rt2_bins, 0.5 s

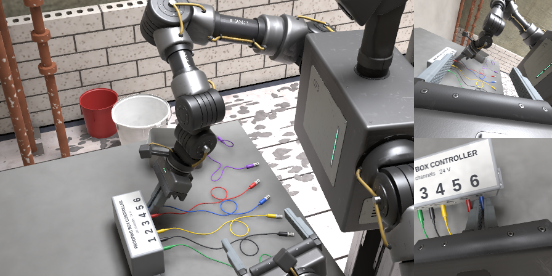R 501 -33 43, 50 10 -86, 20 -98 0, 7. L 330 260 255, 26 -96 -7, -95 -27 18, 110. Camera 512 849 937, -12 -78 -62, -99 15 0

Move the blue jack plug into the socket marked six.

0 129 128 127 128 128 128 216 127 128 128 128 128 128 0
